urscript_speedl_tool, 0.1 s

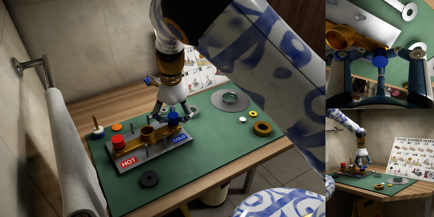R 1 499 549, 0 100 1, 91 0 41, 29, tips 0 -22 131, 21 8 132, -17 15 132. Camera 566, -4 64 77, 100 6 0

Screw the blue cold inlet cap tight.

speedl(in_tool([0.010, 0.007, -0.001, 0.00, 0.03, -0.09]), a=5)
rq_move(230)
set_thumb([0.000, 0.000, 0.000])
set_index([-0.008, 0.016, -0.005])
set_middle([-0.007, -0.012, -0.005])
